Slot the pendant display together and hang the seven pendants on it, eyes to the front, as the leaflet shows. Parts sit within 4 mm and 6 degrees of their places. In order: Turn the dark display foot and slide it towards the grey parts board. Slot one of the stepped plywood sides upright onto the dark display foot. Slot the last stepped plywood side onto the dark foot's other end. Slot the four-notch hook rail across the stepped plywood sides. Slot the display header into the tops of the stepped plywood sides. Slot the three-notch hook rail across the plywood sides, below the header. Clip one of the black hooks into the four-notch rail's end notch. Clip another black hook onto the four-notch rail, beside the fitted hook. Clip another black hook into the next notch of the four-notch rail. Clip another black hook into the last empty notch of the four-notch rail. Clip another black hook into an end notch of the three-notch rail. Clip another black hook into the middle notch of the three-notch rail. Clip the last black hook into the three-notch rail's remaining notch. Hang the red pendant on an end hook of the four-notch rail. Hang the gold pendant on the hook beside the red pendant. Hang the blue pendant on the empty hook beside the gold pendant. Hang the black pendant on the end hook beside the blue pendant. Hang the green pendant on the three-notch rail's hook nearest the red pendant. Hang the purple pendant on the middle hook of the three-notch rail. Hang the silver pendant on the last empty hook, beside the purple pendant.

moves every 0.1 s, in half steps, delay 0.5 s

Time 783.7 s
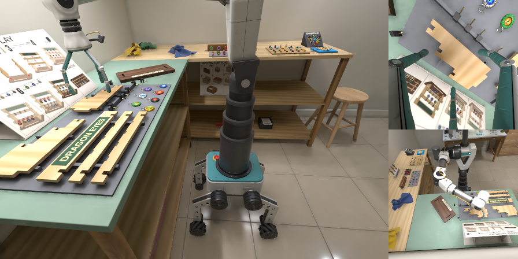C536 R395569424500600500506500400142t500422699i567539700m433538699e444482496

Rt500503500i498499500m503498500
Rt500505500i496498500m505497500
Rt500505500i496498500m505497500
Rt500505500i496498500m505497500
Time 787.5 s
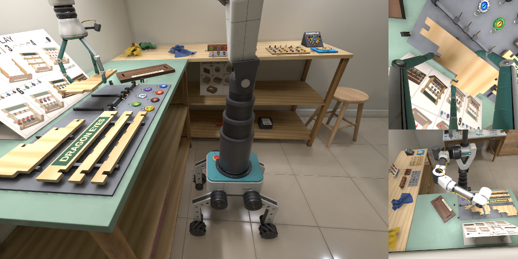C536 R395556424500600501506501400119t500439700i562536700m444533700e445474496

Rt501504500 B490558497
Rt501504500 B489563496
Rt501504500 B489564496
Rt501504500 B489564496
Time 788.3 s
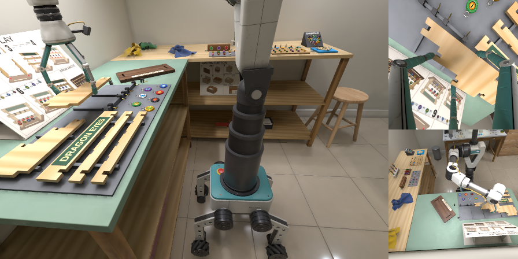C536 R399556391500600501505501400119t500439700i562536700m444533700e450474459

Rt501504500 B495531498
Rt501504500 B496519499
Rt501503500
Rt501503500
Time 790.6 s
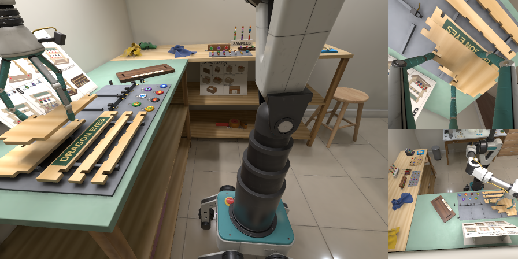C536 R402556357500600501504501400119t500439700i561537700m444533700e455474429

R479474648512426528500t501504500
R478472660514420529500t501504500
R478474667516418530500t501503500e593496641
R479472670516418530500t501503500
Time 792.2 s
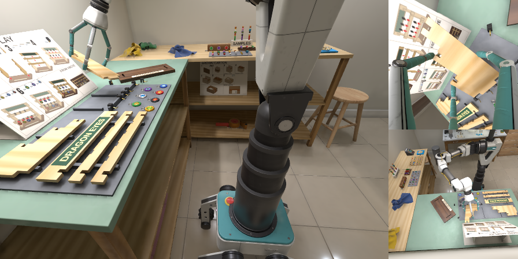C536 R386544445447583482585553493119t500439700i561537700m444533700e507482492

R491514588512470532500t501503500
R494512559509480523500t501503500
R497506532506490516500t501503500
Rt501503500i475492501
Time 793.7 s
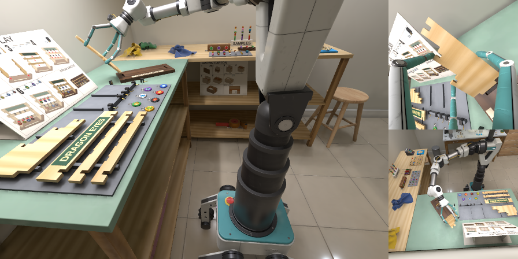C536 R380545482431562463549578538119t500439700i561537700m444533700e519496497

Rt501504501
Rt501503501
R503496499t501503500
R508504506t501503500
R515514513502500501500t501504500
R515518513t501504500
R512518508t501503500
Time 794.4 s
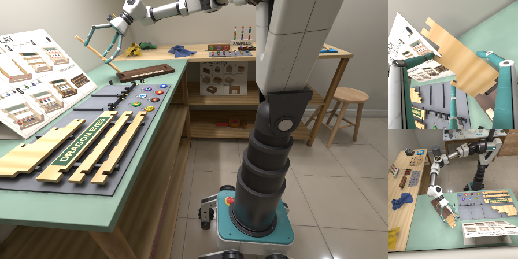C536 R380545482431562462549578538119t500439700i561537700m444533700e519496497

R506514502499500502500t501503500
R501508498498500506500t501503500
R509500501495500511500t501503500
R518494505490500518500t501503500
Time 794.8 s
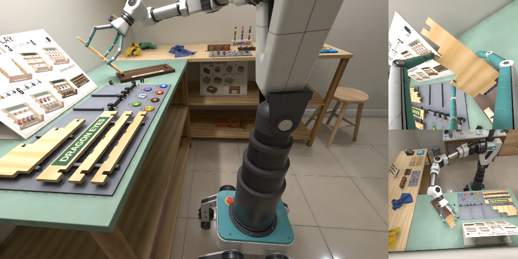C536 R381547484431562462549578539119t500439700i561537700m444533700e520497497

R528490509487500523500t501504500
R533488513485500529500t501504500
R535488516484500530500t501503500
R535486516483500532500t501503500
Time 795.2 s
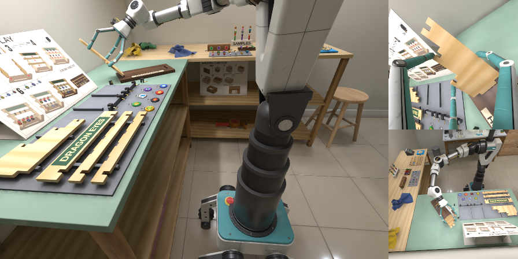C536 R381550484430560461547580538119t500439700i561537700m444533700e521498497

R535490516483500532500t501503500e544512506
R535494516484502530500t501503500
R535498516484502530500t501503500
R534500518485502529500t501504500
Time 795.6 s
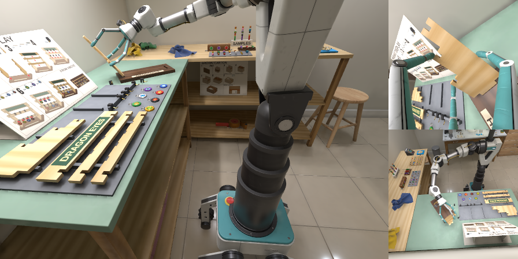C536 R385548486423547457536588532119t500439700i561537700m443533700e529500499

R530500516488500525500t501504500
R524500511488500521500t501504500
R517500507t501504500
Rt501504500
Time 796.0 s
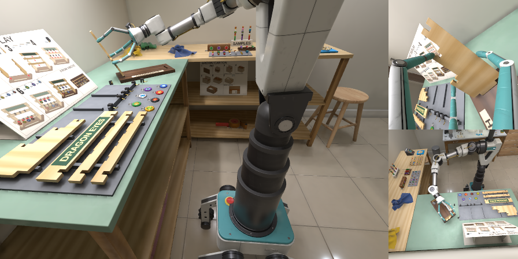C536 R390546488417530454521595524119t500439700i561537700m443533700e537501500

Rt501504500
R502498497501500503500t501504500
Rt501504500
Rt501504500
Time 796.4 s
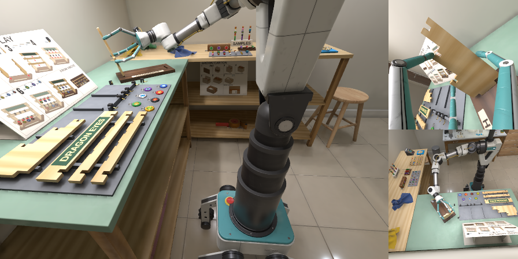C536 R393545491414517452510598517119t500439700i561536700m443532700e540502500

R501496498t501504500
R503496499t501504500
R509500501497500505500t501504500
R517504504494500513500t501504500
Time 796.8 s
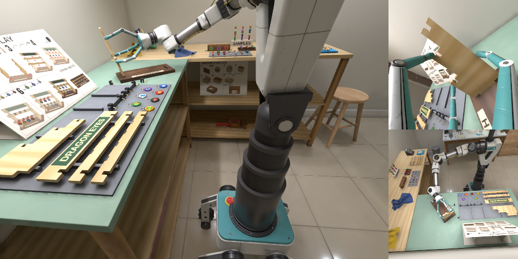C536 R394545491413516452509598517119t500439700i561536700m443532700e540503500

R523508509490500518500t501504500
R525510510489500519500t501504500
R525512510490500518500t501504500
R522510507493500514500t501504500
R514506505495500511500t501504500
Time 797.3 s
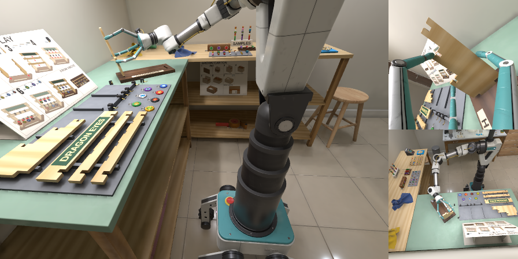C536 R395545491413514452507599515119t500438700i561536700m443532700e540503500

Rt501504500
Rt501504500
Rt501504501
Rt501504501
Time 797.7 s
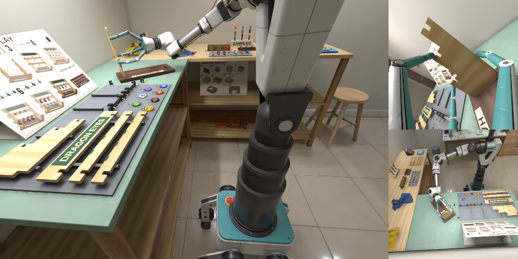C536 R398547493412503452498599510119t500439700i561537700m443533700e541505500

Rt501504500
Rt501503500i482495501m516496500
Rt500501500i494498500m506499500
Rt500499500i501500500m499500500
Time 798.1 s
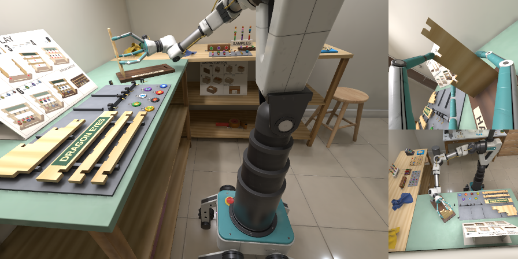C536 R399547494412500452495599509120t500439700i561537700m442533699e540506500

Rt500499500i501501500m499501500
Rt500498500i501501500m499501500
Rt500497500i502501500m499501500
Rt500492500i505503500m496503500
Rt500486500i509504500m492506500
Ri506503500m494504500
Ri502500500
R506496499i498498500m499500500
R520496506i497498500
R536496515
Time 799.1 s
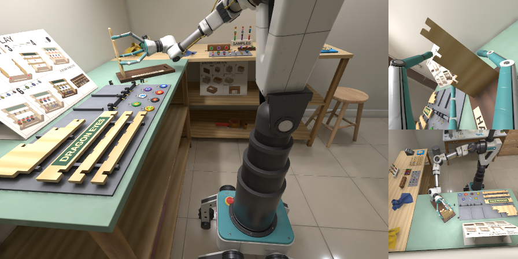C536 R399547494412500452495599509137t500428700i568541700m436537700e540506500

R547496520i499499500
R546496522
R534496514
R520496506
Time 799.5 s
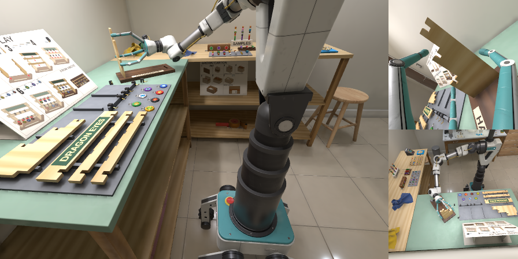C536 R399547494412500452495599509143t500423700i568540700m433539700e541506500

hold
hold
hold
hold
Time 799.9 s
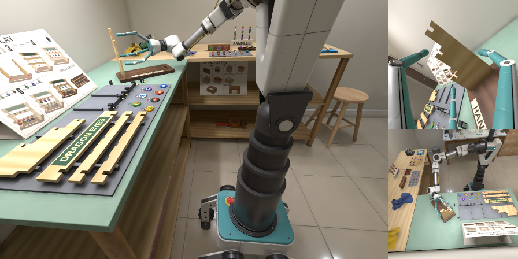C536 R406547498412500452495599509143t500423700i568539700m433539700e544502500

hold
hold
hold
R506494492499498494500
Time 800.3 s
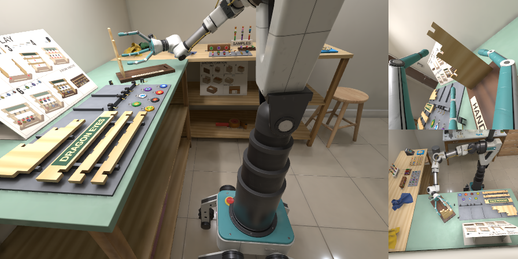C536 R406547498412500452495599509143t500423700i568539700m433539700e545502500

R512492486497496486500
R520488475494492474500
R526486465489488463500
R531484451483486450500
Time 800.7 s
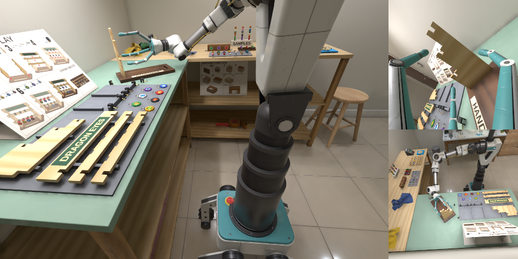C536 R406547498412500452495599509143t500423700i568539700m433539700e545502500

R534486436481486439500
R530486417479488428500
R524488400476492421500
R511490384474498417500
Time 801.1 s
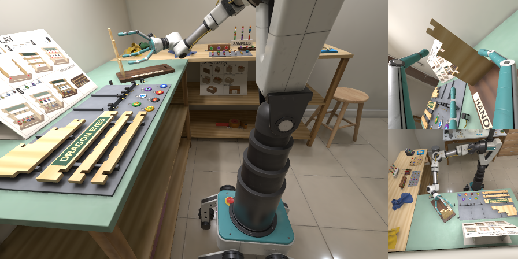C536 R409547495415508449506600506143t500423700i568539700m433539700e547498501

R499496371475504415500
R485498359476512418500
R473502351479518420500
R463502344482526423500
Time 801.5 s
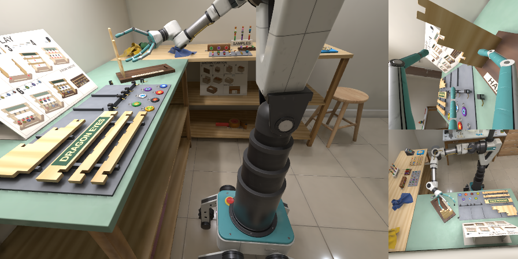C536 R414546483425530441539592497143t500423700i568539700m433539700e550491501

R456502337489530424500e388556484
R451504331493536425500e369544476
R445504322497542426500
R444504316502550429500
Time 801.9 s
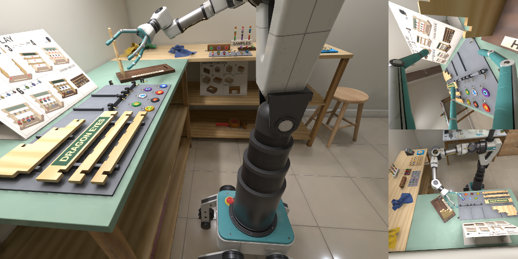C536 R413548462441551438574565483143t500423700i568539700m433539700e545495501

R441502312507556430500
R444502312512560433500
R446502313516562438500
R450504314519566440500e307462368
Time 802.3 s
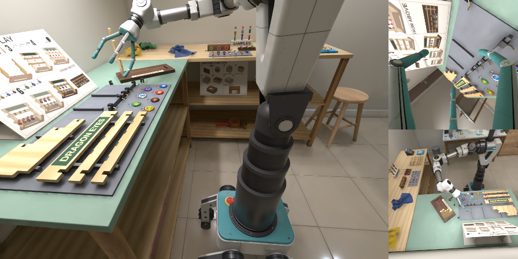C536 R407550436455568442589530467143t500423700i568539700m433539700e527503498

R455504314523568445500e314456344
R459504315525570449500
R464506315528572456500
R467506320527570460500
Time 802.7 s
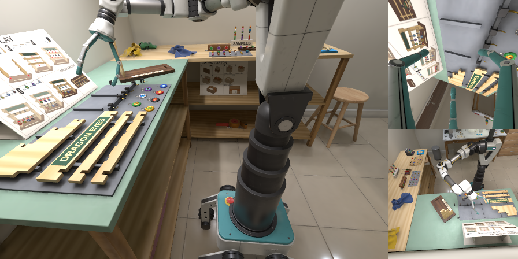C536 R399552408469585457581500442143t500423700i568539700m433539700e496503485

R472506331528568466500
R479506353526562472500
R485504376522554479500
R490502404517542485500
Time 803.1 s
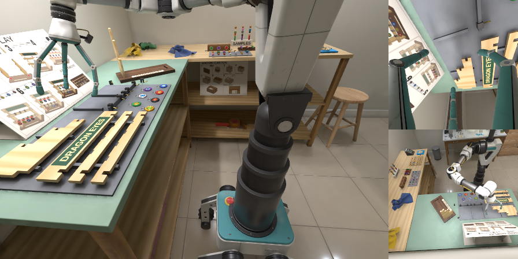C536 R393554381484596477553489416143t500423700i568539700m433539700e468496459

R496502432511530491500
R498500457508518496500
hold
hold
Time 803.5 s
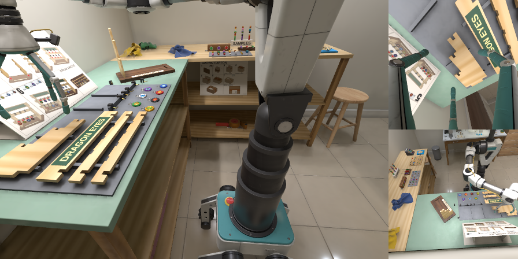C536 R389556358496600494520495402143t500423700i568539700m433539700e453491427

hold
R502498497
hold
hold
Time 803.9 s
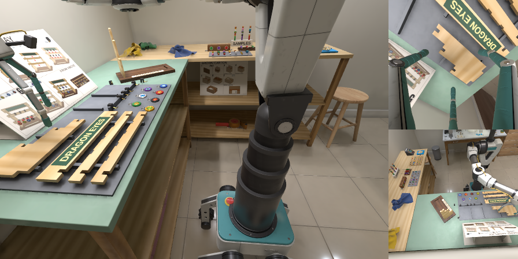C536 R389556350500600500507500400143t500423700i568539700m433539700e451489414

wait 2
R501516496
R502536494
R500562493500502500500
R500576493
R500574493
R501562496
